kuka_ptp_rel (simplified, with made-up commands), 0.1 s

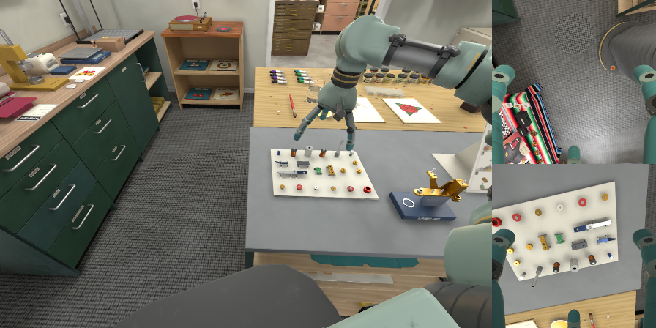R joints 111 61 -104 94 135 -109 39, 501 -391 200, 5 3 -100, 88 46 6, 142, tips 0 -82 147, 71 41 147, -71 41 147. L joints 3 135 5 100 -80 109 -115, 336 443 397, 0 0 -100, 0 -100 0, 142, tips 0 82 147, 71 -41 147, -71 -41 147. Torso joints 407. Base. Head -18 45. Camera 102 -26 564, 67 -22 -71, -31 -95 0

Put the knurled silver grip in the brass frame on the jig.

R: PTP_REL {A1 0.32, A2 0.42, A3 -0.35, A4 -0.26, A5 0.61, A6 -1.06, A7 -0.14}
